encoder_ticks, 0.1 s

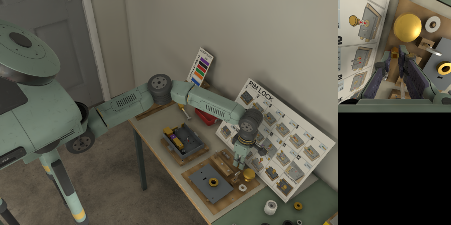R joints 7 103 97 67 75 89 4, 705 -414 50, 0 0 -100, -98 -22 0, 16. Torso joints 547. Base. Camera 21 -814 1106, 43 55 -72, 77 -63 -1
2128,3221,3147,2815,2904,3061,2089,16,547,0,0,2048

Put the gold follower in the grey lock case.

2127,3246,3130,2805,2887,3088,2096,8,547,0,0,2048
